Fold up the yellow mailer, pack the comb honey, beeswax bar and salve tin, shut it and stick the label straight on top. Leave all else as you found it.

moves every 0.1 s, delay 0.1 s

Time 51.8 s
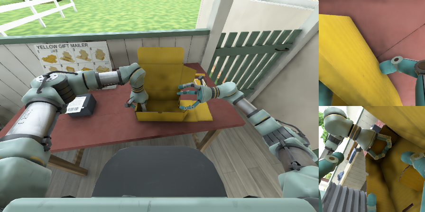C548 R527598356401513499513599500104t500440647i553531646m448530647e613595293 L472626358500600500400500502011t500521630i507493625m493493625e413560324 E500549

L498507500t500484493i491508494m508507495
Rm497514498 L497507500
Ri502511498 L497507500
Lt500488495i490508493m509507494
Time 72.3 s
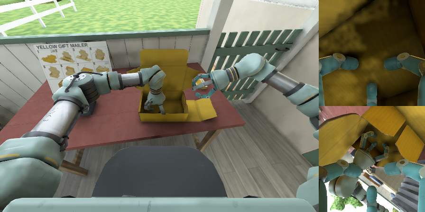C548 R539586356418557508506522403039t500473632i526514634m477513633e626563292 L496627357503600501400503500047t500530632i528484632m472484633e431563328 E500549

R440500500501502495500 Lt500503503
R443505500500502496500
R470503500500501497500
R507496500500501497500 Lt500503502
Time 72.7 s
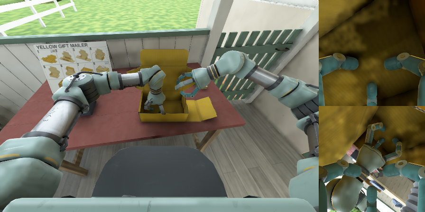C548 R519586356422561510505522403038t500473632i524514633m477513633e618562302 L496627356503600501400503500047t500530632i528484633m472484633e431563328 E500549

R539490500500501497500
R556489500500501497500
R560493500500501495500
R561499501500501494500 Lm501500500
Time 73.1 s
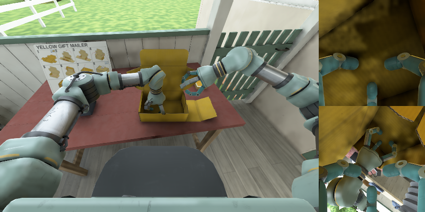C548 R530583356424564511505522403038t500473632i524514633m477513633e620559300 L496627356503600501400503500047t500530632i528484633m472484633e431563328 E500549

R549498501496503492500
R533492502491506490500
R518488502487509490500
R511488502485511491500 Lm500499500
